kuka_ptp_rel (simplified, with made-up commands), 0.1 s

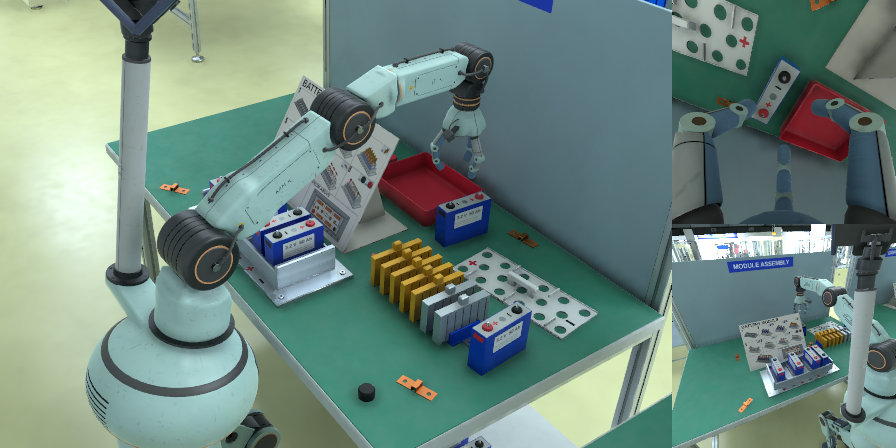R joints -4 47 34 -1 89 -83, 643 49 198, 0 0 -100, 5 100 0, 71, tips 0 -43 146, 37 22 146, -38 22 146. Torso joints 206. Base. Camera -502 -1191 1153, 45 70 -56, 84 -54 0

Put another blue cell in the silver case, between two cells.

PTP_REL {A1 0.09, A2 1.07, A3 0.46, A4 0.01, A5 -1.53, A6 -0.07}
GRIP(70.5)
